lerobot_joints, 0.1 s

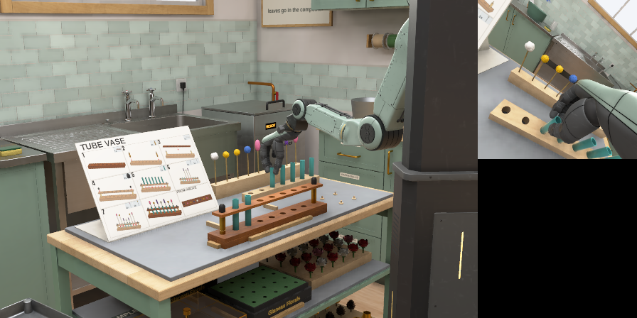R joints -31 19 81 6 -60 -9, 611 368 110, 5 4 -100, 77 63 7, 11, tips 19 41 149, 31 69 150, 8 72 150, -13 48 80. Torso joints 812. Base. Camera -1382 484 592, 98 0 -22, 0 -100 -1
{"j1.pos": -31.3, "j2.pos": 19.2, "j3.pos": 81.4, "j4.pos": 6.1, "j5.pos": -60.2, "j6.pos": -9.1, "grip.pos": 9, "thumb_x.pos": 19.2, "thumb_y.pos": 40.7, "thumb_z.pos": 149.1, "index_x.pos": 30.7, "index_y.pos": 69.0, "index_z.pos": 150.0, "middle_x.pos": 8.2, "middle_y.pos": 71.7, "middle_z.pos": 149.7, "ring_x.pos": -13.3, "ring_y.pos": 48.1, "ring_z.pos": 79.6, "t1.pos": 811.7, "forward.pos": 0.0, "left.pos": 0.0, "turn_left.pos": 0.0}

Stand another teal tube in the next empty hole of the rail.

{"j1.pos": -31.3, "j2.pos": 19.2, "j3.pos": 81.5, "j4.pos": 6.1, "j5.pos": -60.3, "j6.pos": -9.1, "grip.pos": 0, "thumb_x.pos": 20.3, "thumb_y.pos": 50.3, "thumb_z.pos": 146.3, "index_x.pos": 30.7, "index_y.pos": 68.0, "index_z.pos": 149.4, "middle_x.pos": 8.2, "middle_y.pos": 68.1, "middle_z.pos": 149.0, "ring_x.pos": -13.3, "ring_y.pos": 48.1, "ring_z.pos": 75.6, "t1.pos": 811.7, "forward.pos": 0.0, "left.pos": 0.0, "turn_left.pos": 0.0}
